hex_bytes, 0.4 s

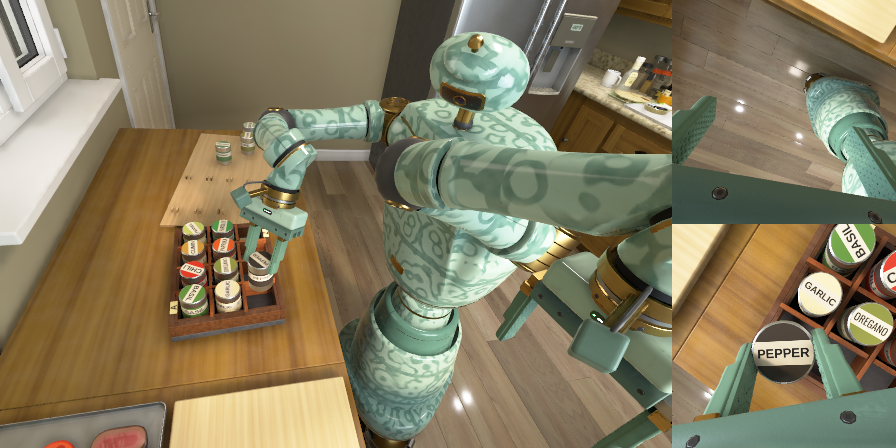R -80 498 481, -19 93 -32, -86 0 50, 46. L 254 311 175, 0 100 0, -40 0 91, 110. Base. Camera 649, 8 63 77, 99 -13 0

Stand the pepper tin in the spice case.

7A180A8E0800800800AB4800800800800800800000800800800
